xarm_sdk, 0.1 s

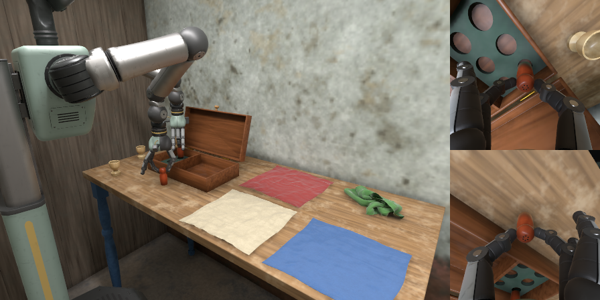R 368 -69 73, -1 0 -100, -82 57 1, 24, tips 0 -21 145, 23 78 145, 0 21 146, -23 78 145. L 562 121 101, 0 1 -100, 57 82 1, 25, tips 0 23 145, 23 -85 143, 0 -20 146, -23 -85 143. Base. Camera -109 -1090 520, 59 74 -32, 78 -63 -2
right.set_servo_cartesian([367.7, -69.1, 73.1, 179.6, -0.2, -124.6])
right.set_gripper_position(162)
right.move_thumb(0.0, -21.2, 144.9)
right.move_index(23.0, 78.2, 144.9)
right.move_middle(0.0, 20.5, 146.2)
right.move_ring(-23.0, 78.2, 144.8)
left.set_servo_cartesian([561.8, 121.1, 100.7, 179.5, -0.3, 145.4])
left.set_gripper_position(167)
left.move_thumb(0.0, 22.5, 144.7)
left.move_index(23.0, -84.8, 142.7)
left.move_middle(0.0, -19.9, 146.1)
left.move_ring(-23.0, -84.8, 142.7)
base.move(0.0, 0.0, 0.0)

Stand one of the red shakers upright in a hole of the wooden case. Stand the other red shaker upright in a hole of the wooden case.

right.set_servo_cartesian([367.7, -69.1, 73.2, 179.6, -0.2, -124.6])
right.set_gripper_position(63)
right.move_thumb(0.0, -10.8, 141.5)
right.move_index(23.0, 78.2, 144.8)
right.move_middle(0.0, 3.6, 140.3)
right.move_ring(-23.0, 78.3, 144.8)
left.set_servo_cartesian([560.6, 121.6, 97.1, 179.5, -0.3, 145.4])
left.set_gripper_position(69)
left.move_thumb(0.0, 11.9, 141.5)
left.move_index(23.0, -89.7, 139.6)
left.move_middle(0.0, -5.5, 141.0)
left.move_ring(-23.0, -89.8, 139.6)
